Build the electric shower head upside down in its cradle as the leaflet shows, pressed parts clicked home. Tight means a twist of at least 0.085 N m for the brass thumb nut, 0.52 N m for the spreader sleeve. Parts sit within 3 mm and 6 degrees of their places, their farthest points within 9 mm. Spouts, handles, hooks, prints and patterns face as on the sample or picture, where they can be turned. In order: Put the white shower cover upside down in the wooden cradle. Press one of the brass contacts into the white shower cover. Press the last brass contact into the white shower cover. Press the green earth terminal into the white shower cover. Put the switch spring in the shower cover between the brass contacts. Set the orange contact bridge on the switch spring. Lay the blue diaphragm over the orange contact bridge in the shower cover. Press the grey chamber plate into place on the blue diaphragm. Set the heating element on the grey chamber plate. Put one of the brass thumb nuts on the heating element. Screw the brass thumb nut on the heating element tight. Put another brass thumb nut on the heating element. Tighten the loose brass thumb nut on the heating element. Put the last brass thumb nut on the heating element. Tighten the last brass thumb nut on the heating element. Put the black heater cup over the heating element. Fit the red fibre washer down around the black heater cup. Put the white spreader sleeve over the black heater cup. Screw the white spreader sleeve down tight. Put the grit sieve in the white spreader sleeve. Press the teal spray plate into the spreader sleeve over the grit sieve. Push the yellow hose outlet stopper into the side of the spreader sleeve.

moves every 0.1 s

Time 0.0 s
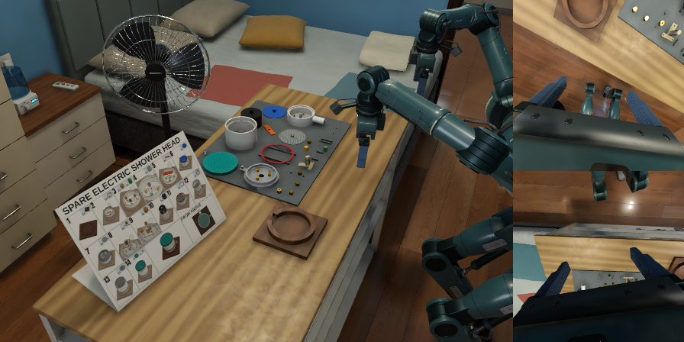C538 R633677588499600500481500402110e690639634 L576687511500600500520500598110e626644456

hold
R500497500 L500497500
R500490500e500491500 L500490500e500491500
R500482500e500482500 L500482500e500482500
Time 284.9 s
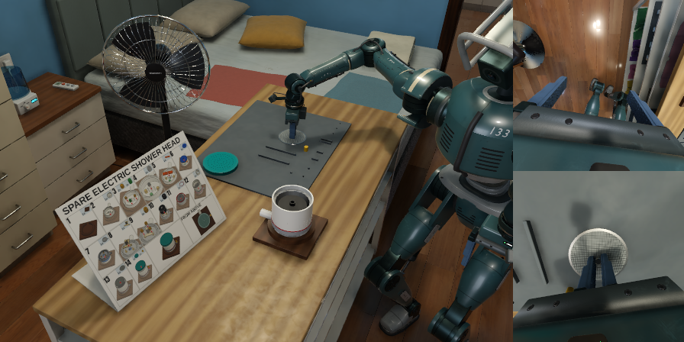C538 R538746622500600500520500598011e608672644 L629693410500600500423500564110e704639409

R500486498
R500478490
R498473479500501500500
R497473465
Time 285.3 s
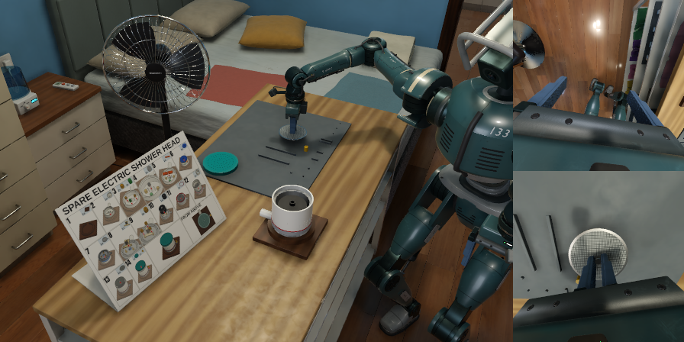C538 R538736616500600500521501598011e608671644 L629693410500600500423500564110e704639409

R496475454e480504494
R496479447
R496481446500501500500
R497484446
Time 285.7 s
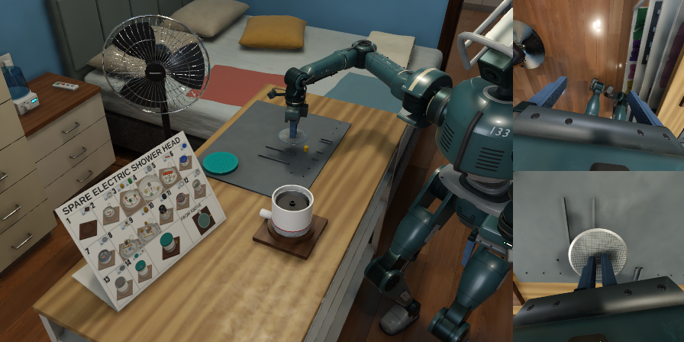C538 R536727595500600500522500598011e598672640 L629693410500600500423500564110e704639409

R497485445
R496485444
R496485445499501500500
R496485446
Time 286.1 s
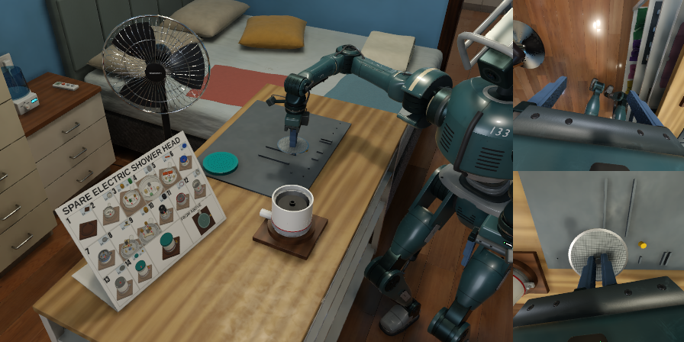C538 R535721571500600500523500597011e583673632 L629693410500600500423500564110e704639409

R496485445
R496485445500501500500
R496486445
R496485445e468496458 Le500501500
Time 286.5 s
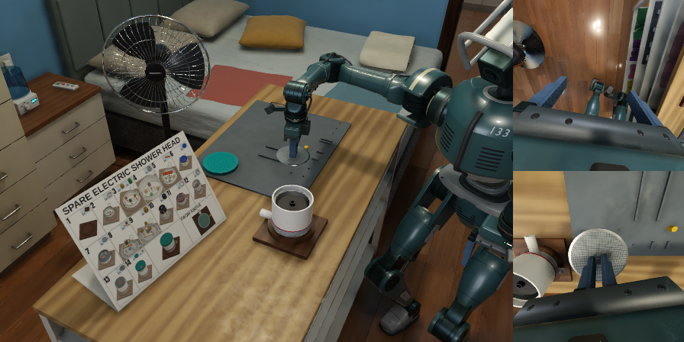C538 R534715550500600500524500597011e567673616 L629693410500600500423500564110e704639409

R496485446e472494457
R496485445500501500500e474493452
R497486445
R496488444
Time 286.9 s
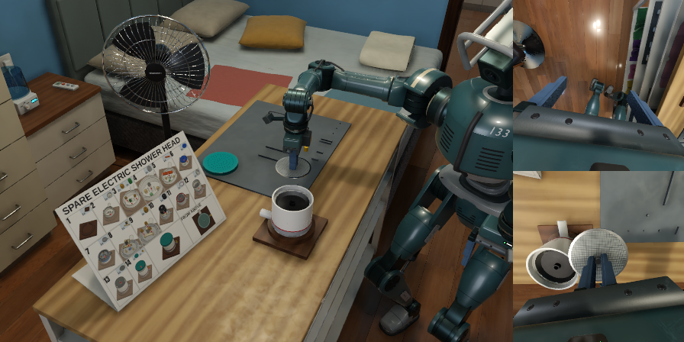C538 R532709527500600500525500597011e556671596 L629693410500600500423500564110e704639409

R496489445499501500500
R496494447
R497499454
R498508465
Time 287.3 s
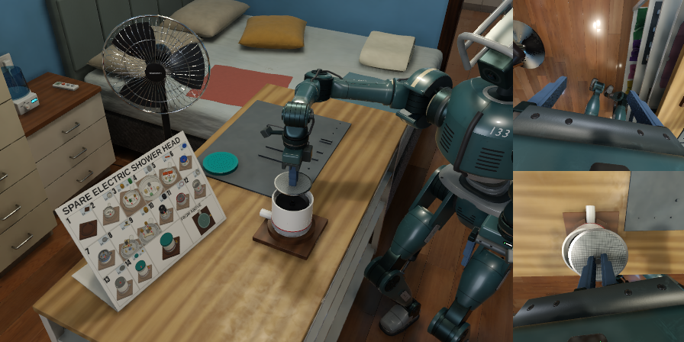C538 R531706503500600500526500597011e552669575 L629693410500600500423500564110e704639409

R498514477
R499515489
R500511497
R500506500
